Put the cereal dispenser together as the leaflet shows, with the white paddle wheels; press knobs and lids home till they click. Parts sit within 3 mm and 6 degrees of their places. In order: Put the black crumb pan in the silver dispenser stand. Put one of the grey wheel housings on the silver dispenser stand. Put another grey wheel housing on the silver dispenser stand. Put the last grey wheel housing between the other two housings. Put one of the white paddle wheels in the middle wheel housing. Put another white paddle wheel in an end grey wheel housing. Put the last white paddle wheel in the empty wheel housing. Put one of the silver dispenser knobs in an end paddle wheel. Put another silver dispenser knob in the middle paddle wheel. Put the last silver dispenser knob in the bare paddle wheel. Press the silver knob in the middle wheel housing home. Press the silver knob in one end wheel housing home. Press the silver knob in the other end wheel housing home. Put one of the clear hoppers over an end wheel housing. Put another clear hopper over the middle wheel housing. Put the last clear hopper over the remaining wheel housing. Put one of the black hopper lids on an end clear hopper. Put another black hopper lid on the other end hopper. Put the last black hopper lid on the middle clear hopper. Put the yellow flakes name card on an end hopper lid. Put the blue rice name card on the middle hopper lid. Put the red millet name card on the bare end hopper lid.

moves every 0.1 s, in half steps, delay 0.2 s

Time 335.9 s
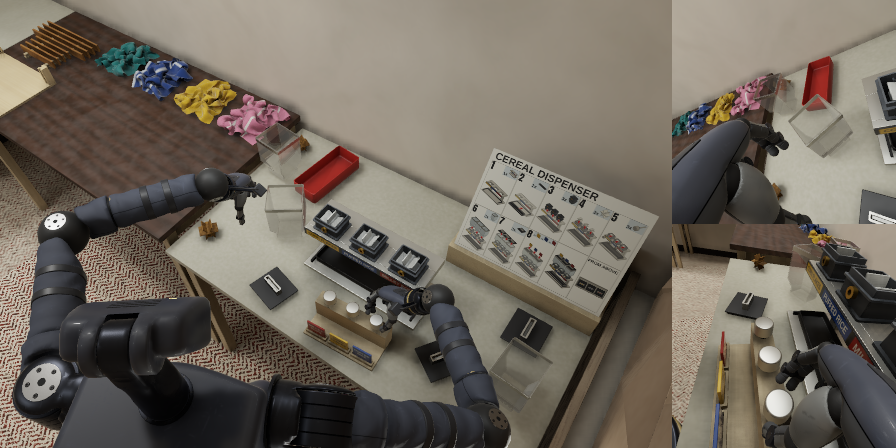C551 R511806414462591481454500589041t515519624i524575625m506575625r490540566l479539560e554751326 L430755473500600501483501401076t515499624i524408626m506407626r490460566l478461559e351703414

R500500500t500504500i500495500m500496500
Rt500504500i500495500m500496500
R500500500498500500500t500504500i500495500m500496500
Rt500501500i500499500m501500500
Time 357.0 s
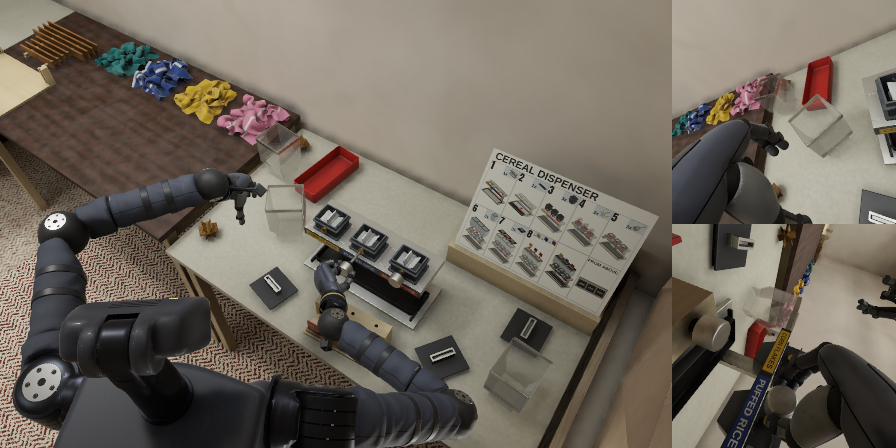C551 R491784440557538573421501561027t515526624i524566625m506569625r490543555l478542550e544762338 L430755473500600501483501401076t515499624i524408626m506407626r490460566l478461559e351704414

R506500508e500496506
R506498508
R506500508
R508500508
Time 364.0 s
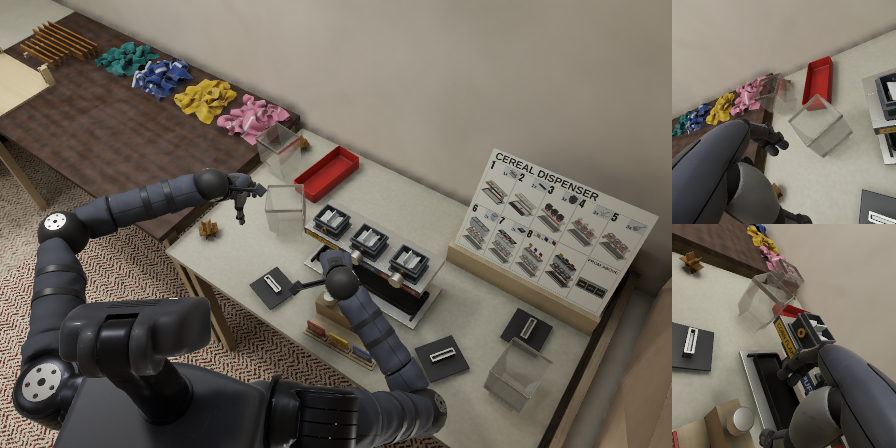C551 R482784433488599510490488599058t515511624i523583625m506583625r490540566l479539559e530773342 L430755473500600501483501401076t515499624i524408626m506407626r490460566l478461559e351703414

R500516502487512532500
R502526502487512530500
R502540502489510526500
R500550500494506518500
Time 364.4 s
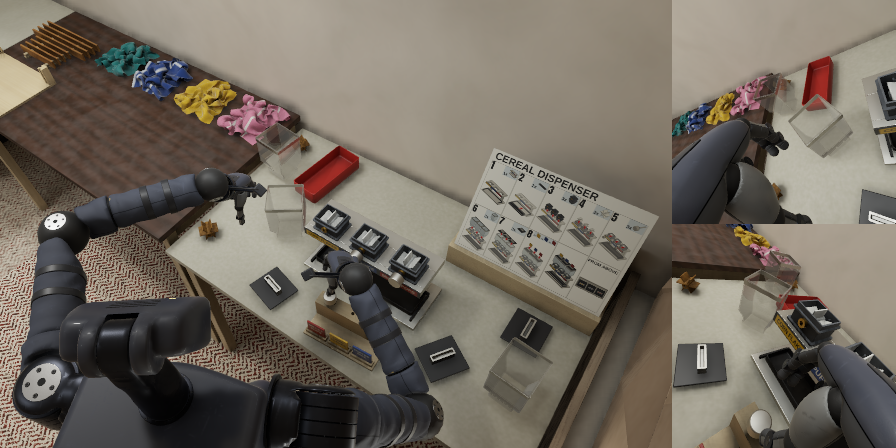C551 R481786433468595504500496600058t515511624i523583625m506583625r490540566l479539559e528775340 L430755473500600501483501401076t515499624i524408626m506407626r490460566l478461559e351703414

R500550500
R500538500500500502500
R500518500
hold
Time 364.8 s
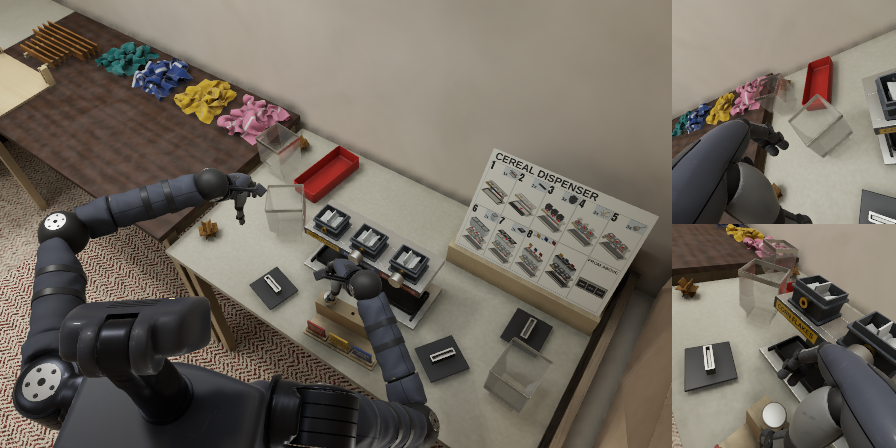C551 R481796434458591501504500600058t515511624i523583625m506583625r490540566l479539559e526778336 L430755473500600501483501401076t515499624i524408626m506407626r490460566l478461559e351703414

R500500500
hold
R500506500t500506500i500495500m500495500
R498518500500502500500
R498528500i500495500m500495500
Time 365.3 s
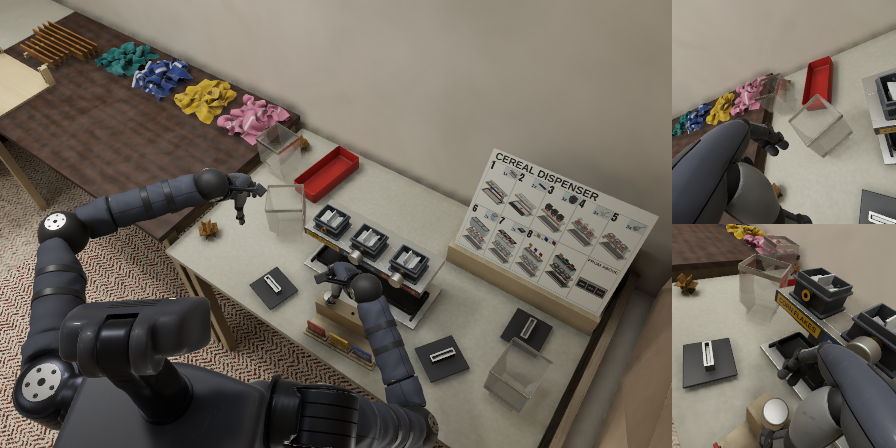C551 R481798434458591501504500600056t515512624i523582625m506582625r490540566l479539559e525778335 L430755473500600501483501401076t515499624i524408626m506407626r490460566l478461559e351703414

R500530498t500504500i500495500m500495500
R500530498t500504500i500495500m500495500
R500530500t500504500i500495500m500495500
R500522500t500504500i500495500m500495500
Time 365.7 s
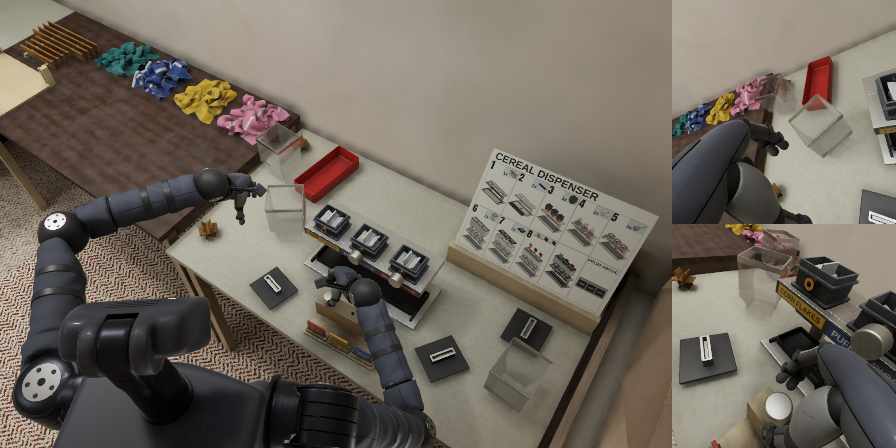C551 R481805433458591502505500600041t515519624i523574625m506574625r490540566l479539559e524779334 L430755473500600501483501401076t515499624i524408626m506407626r490460566l478461559e351703414

R500510500t500504500i500496500m500495500
Rt500504500i500495500m500495500
Rt500504500i500495500m500495500
Rt499500500i500495500m501500500
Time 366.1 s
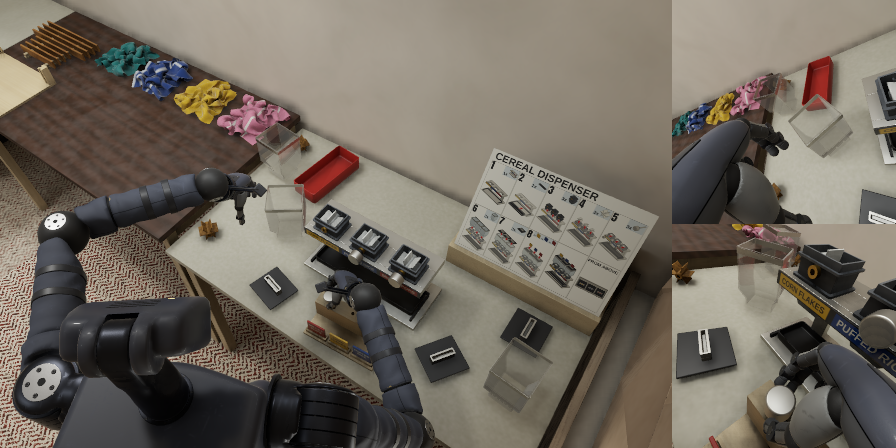C551 R481807434458591502505500600032t515522625i523569625m506569626r490540566l479539559e524779333 L430755473500600501483501401076t515499624i524408626m506407626r490460566l478461559e351703414

Rt500509498i500497499m500496498
Rt502525493i499490497m500489496r500500497l500500498
Rt505539484i498483494m499482492
Rt505540482i497481493m499480491r500500497l501500497
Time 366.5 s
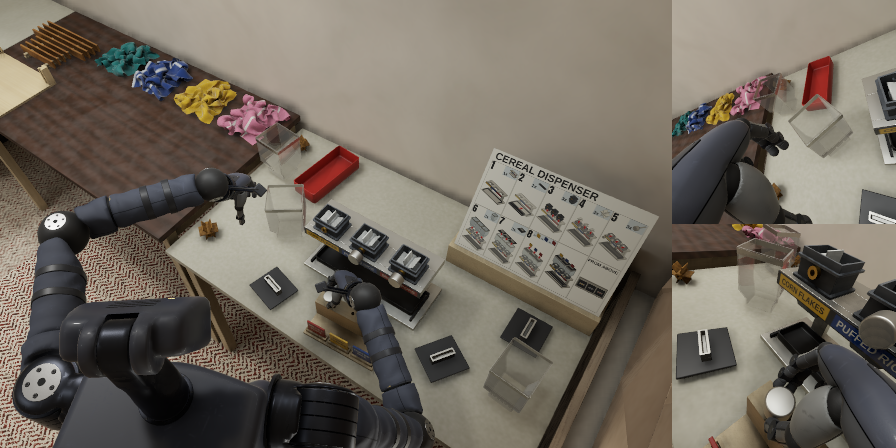C551 R481807434458591502505500600029t515524624i524568625m506569625r490540565l479539559e524779333 L430755473500600501483501401076t515499624i524408626m506407626r490460566l478461559e351703414

Rt505540483i497479493m499479491r500500497
Rt505539483r500500497l501500498
Rr500500497l500500498
Rr500500497l500500498
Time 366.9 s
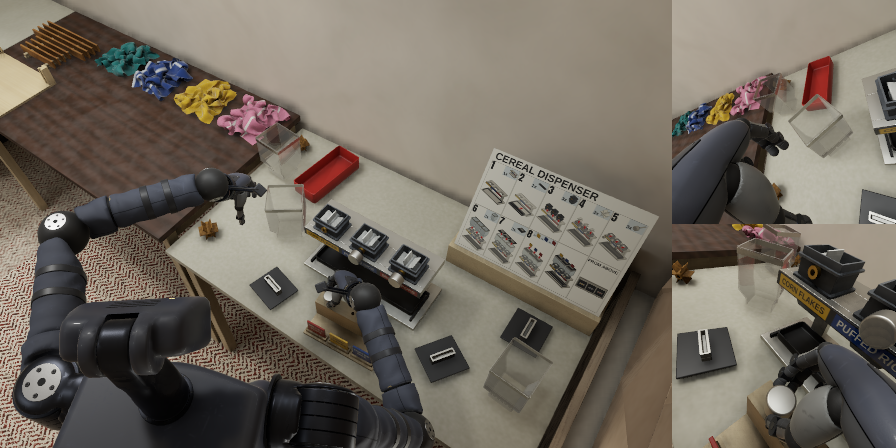C551 R481807434458591502505500600027t515526624i524567625m506568625r490540561l479539556e524779333 L430755473500600501483501401076t515499624i524408626m506407626r490460566l478461559e351703414

hold
Rr500501497l500501498
R500488500
R500470500
R500442500r499501499l500501499
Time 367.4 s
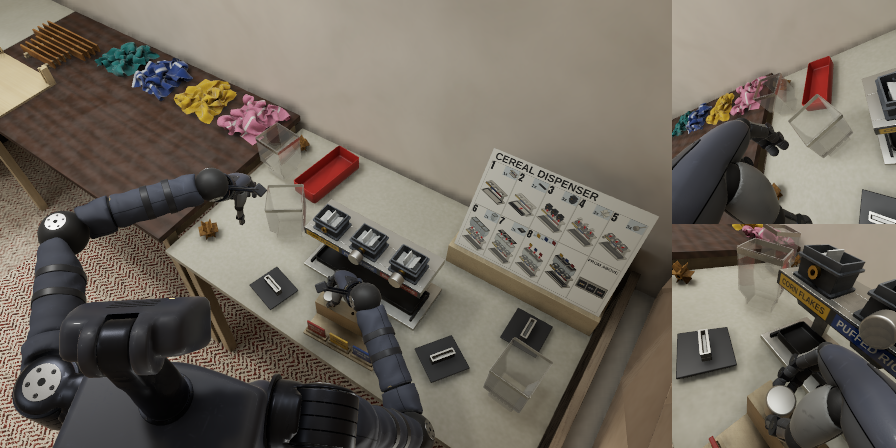C551 R481806433458591502505500600027t515526624i524567625m506568625r491541557l479540553e524779333 L430755473500600501483501401076t515499624i524408626m506407626r490460566l478461559e351703414

R500414500
R498406500500500498500
R494414500502498494500r500502499l500501499
R488434502506494486500
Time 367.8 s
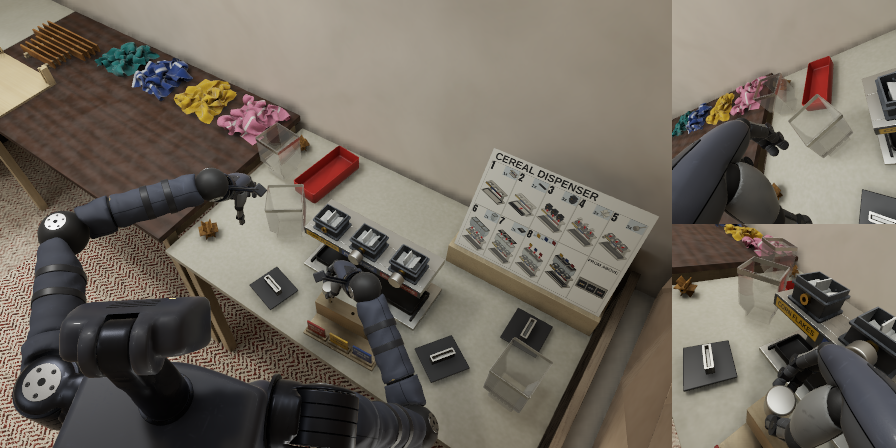C551 R481791434459591502505500600027t516526624i524567625m506568625r490542557l478541552e526776338 L430755473500600501483501401076t515499624i524408626m506407626r490460566l478461559e351703414

R484456504511490476500
R480474504513488470500
R476486503513486468500
R474494503513486468500
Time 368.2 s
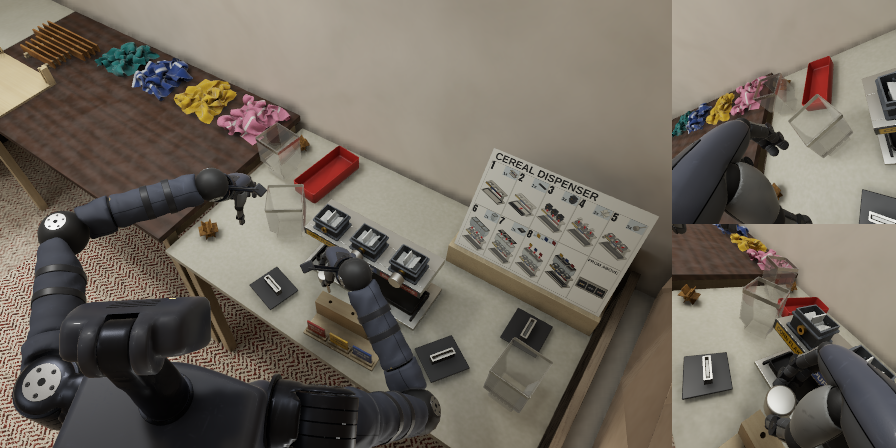C551 R478780434473596506498493600027t516526624i524567625m506568625r490543556l478542551e527773345 L430755473500600501483501401076t515499624i524408626m506407626r490460566l478461559e351703414

R476498503515486468500
R476498503515486468500
R476500503515486468500
R476502503515486468500
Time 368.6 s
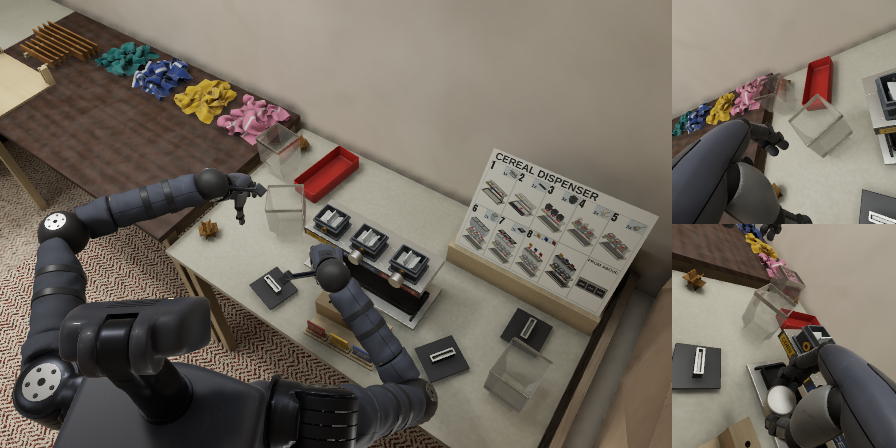C551 R473780436498599516483484597027t516526624i524567625m506568625r490543556l478542551e526772350 L430755473500600501483501401076t515499624i524408626m506407626r490460566l478461559e351703414

R476504503515484468500
R476504503515484468500
R476504503515484468500
R478506502515484468500
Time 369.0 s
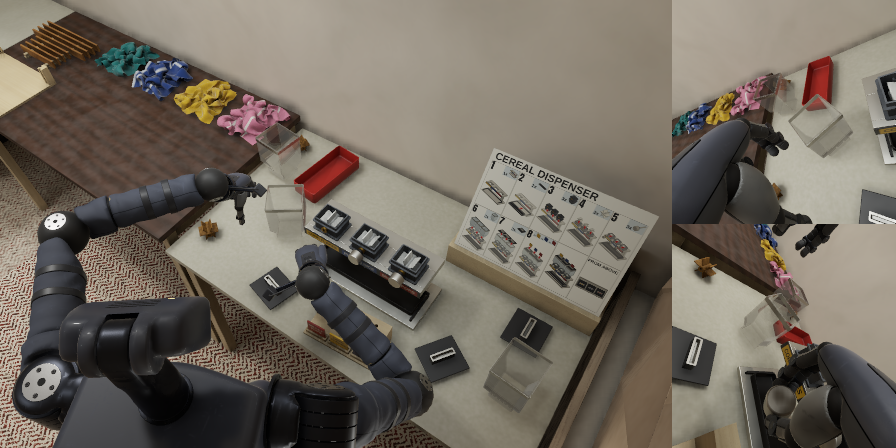C551 R469780437519594528468479592027t516526624i524567625m506568625r490543556l478542551e524772353 L430755473500600501483501401076t515499624i524408626m506407626r490460566l478461559e351703414

R478506502515484468500
R478506504515484468500
R478508504515484470500
R478508504513482470500
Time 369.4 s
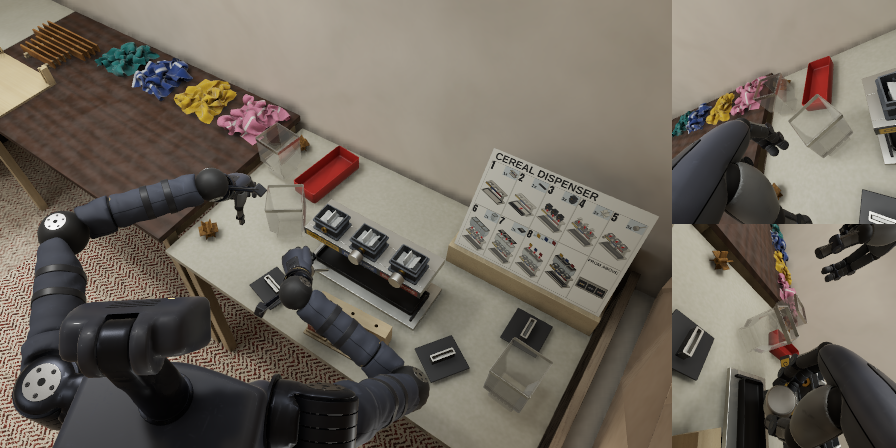C551 R465781438535585539454479586027t516526624i524567625m506568625r490543556l478542551e522772356 L430755473500600501483501401076t515499624i524408626m506407626r490460566l478461559e351703414

R480508504513482468500
R480508506515482468500
R482508506515482470500e502492512
R484508506513482470500
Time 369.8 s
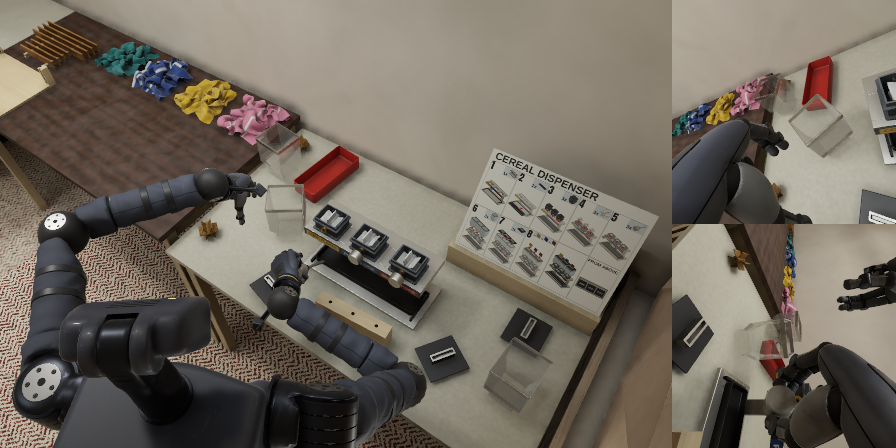C551 R461783440548569555437484576027t516526624i524567625m506568625r490543556l478542551e521771357 L430755473500600501483501401076t515499624i524408626m506407626r490460566l478461559e351703414

R486508508513482470500
R488508512513482470500
R492508516513482470500
R499508526513482474500i496479492m499480492
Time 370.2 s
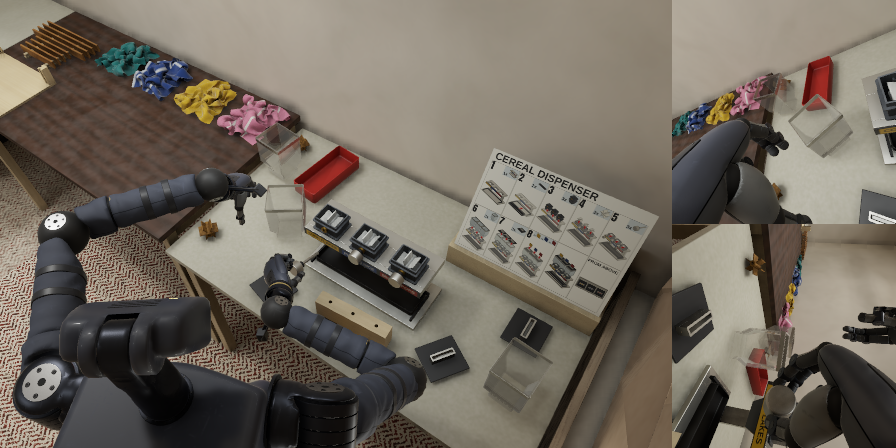C551 R458784443553551567425493565027t516526624i524567625m506568625r490543556l478542551e522769360 L430755473500600501483501401076t515499624i524408626m506407626r490460566l478461559e351703414

R513506536508486478500
R523502543506490486500
R527500541
R523500531
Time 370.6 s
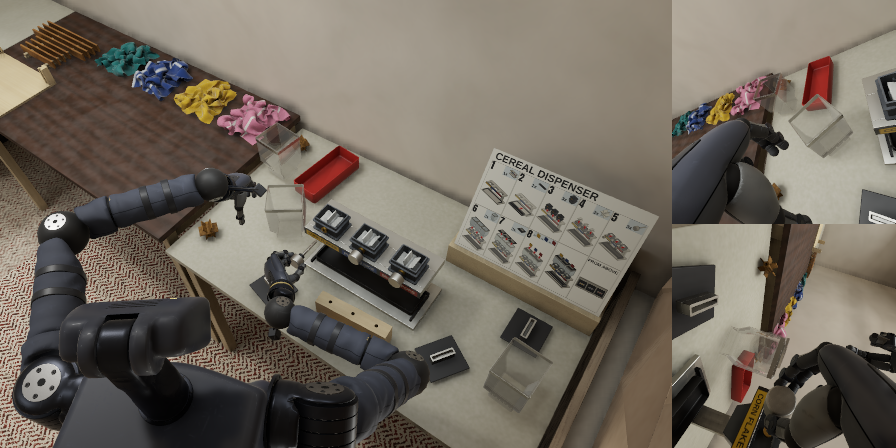C551 R461784451553539575419500558027t517525624i522567625m504567625r490543556l478542551e524766362 L430755473500600501483501401076t515499624i524408626m506407626r490460566l478461559e351703414

R512500514500500500500
hold
hold
Rt502540482i499478492
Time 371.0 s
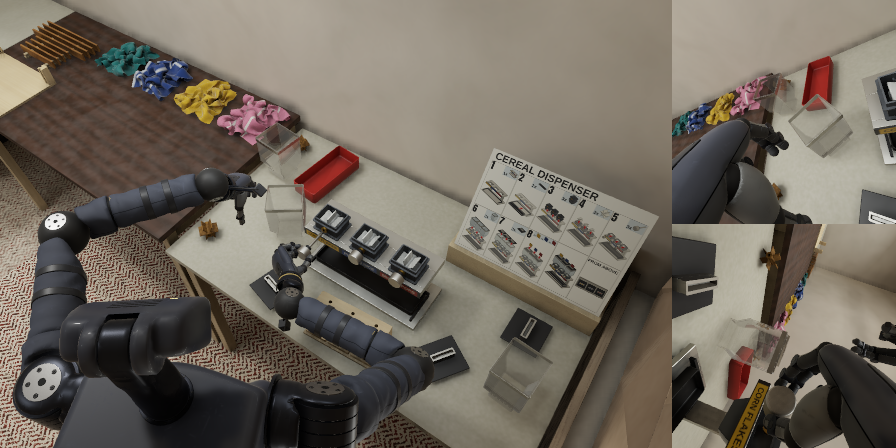C551 R463784454553539575418500558027t517525624i522567625m504567625r490543556l478542551e526765362 L430755473500600501483501401076t515499624i524408626m506407626r490460566l478461559e351703414

hold
R500498500
R502498504500502498500
R502496506
R502498506500502500500t501539482m501481492
